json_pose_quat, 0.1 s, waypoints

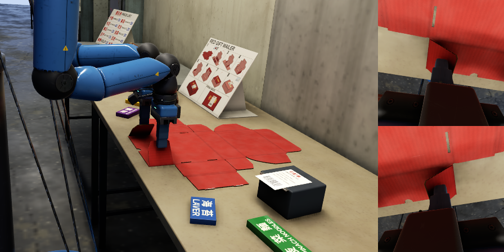R 349 -121 59, 0 -1 -100, -1 -100 1, 0. L 349 64 59, 0 1 -100, 0 -100 -1, 0. Base. Camera -30 -1183 503, 38 87 -32, 93 -37 8
{"right": {"position": [0.349, -0.121, 0.059], "rotation": [0.004, 1.000, -0.004, 0.000], "gripper": 0.000}, "left": {"position": [0.349, 0.064, 0.059], "rotation": [0.005, -1.000, 0.000, 0.001], "gripper": 0.000}, "base": [0.000, 0.000, 0.000]}

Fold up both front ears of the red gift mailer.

{"right": {"position": [0.349, -0.097, 0.021], "rotation": [0.003, 1.000, -0.005, -0.001]}, "left": {"position": [0.349, 0.041, 0.021], "rotation": [0.004, -1.000, 0.001, 0.000]}}
